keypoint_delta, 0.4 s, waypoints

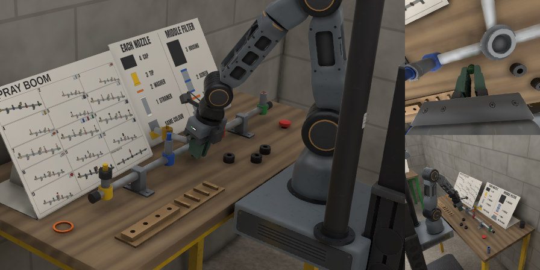R 28 739 1563, -21 96 19, 67 0 75, 11. Base. Camera 798, 2 41 91, 100 -5 0

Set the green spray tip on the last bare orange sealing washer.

R540460530503500503497500497 B500500500
